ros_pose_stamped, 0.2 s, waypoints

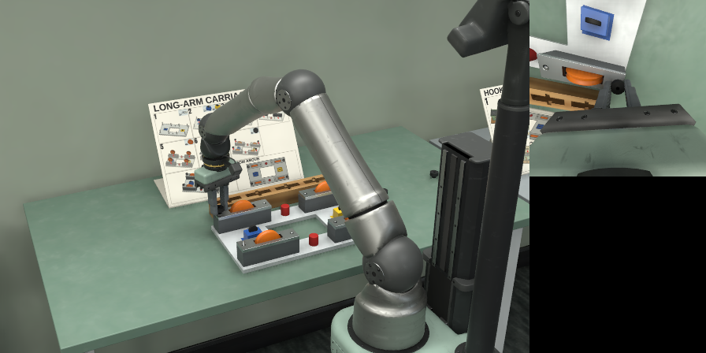R 203 -555 81, 0 0 -100, 95 32 0, 23. Base. Camera 704 950 959, -35 -82 -45, -92 40 -3
pose: {position: {x: 0.2026, y: -0.5549, z: 0.0808}, orientation: {x: 0.583, y: 0.812, z: -0.001, w: 0.002}}
gripper: {position: 0.0233}
base: {forward: 0.0000, left: 0.0000, turn_left: 0.000}

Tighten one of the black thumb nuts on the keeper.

pose: {position: {x: 0.2029, y: -0.5551, z: 0.0811}, orientation: {x: 0.746, y: 0.666, z: -0.002, w: 0.001}}
gripper: {position: 0.0000}
base: {forward: -0.0002, left: 0.0000, turn_left: 0.000}
